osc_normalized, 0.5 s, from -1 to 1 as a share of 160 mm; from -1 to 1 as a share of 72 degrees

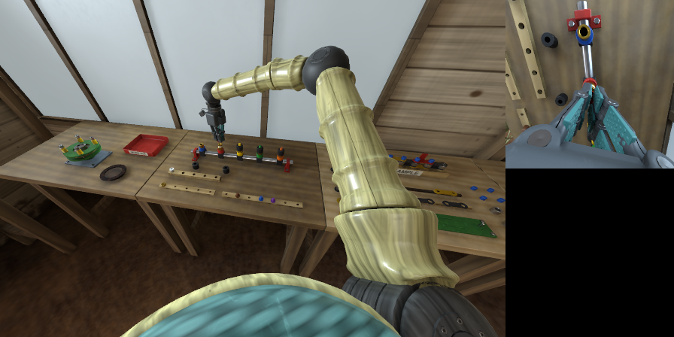R 921 -166 150, 0 0 -100, 58 -82 0, 7. Head -22 43. Camera 127 -32 666, 67 -28 -69, -38 -93 0

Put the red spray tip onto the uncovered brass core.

[0.004, -0.004, -0.058, 0.000, 0.000, 0.000, 0.88, 0.000, 0.000]
